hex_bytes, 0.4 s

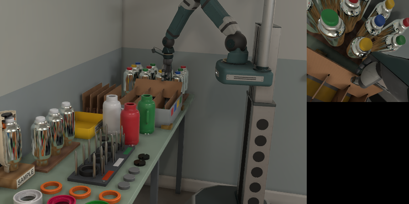R 81 540 2385, -22 79 -57, 34 61 71, 5, tips 15 32 124, 16 61 124, 7 43 68. Base. Camera 689, 1 27 96, 100 -4 0

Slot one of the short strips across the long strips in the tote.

8147EB73A7FA7DD7D4F5D8008008008067ED80C7F481483F800800800
